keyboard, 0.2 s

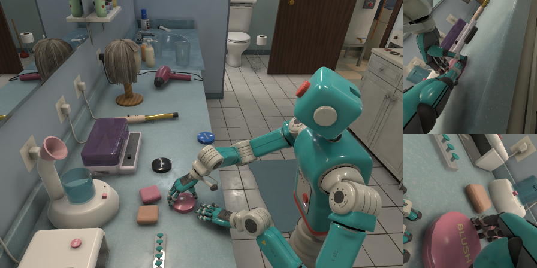R -38 649 592, -8 100 -3, -92 -9 -38, 63, tips 9 -13 79, 14 71 81, 2 69 82, -9 64 81, -19 64 70. L 61 682 535, -29 94 19, 79 34 -51, 15, tips 37 -69 49, 17 -95 64, 3 -93 75, -11 -95 65, -26 -80 57. Camera 1483, 2 56 83, 100 -3 0

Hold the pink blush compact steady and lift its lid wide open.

R> s1 k1 e1 L> d2 f1 z3 middle 0 -4 -5
